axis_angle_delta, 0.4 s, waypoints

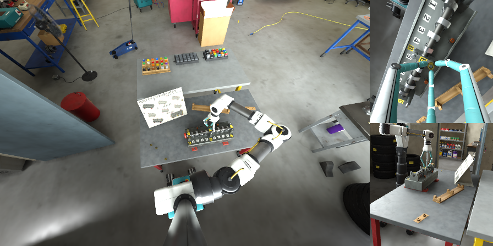R 443 -333 186, 0 0 -100, 100 -7 0, 24, tips 0 -18 199, 16 10 200, -16 9 199. Base. Camera 44 -25 1137, 45 -10 -89, -23 -97 0

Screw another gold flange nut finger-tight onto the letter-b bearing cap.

position: -0.1 -0.1 -0.1; rotation: -0.64 -0.20 0.74 0.7; gripper: 1.3; thumb: 0.0 0.2 0.0; index: -0.8 -0.4 0.0; middle: 0.7 -0.3 0.0
base: 0.0 0.0 0.0
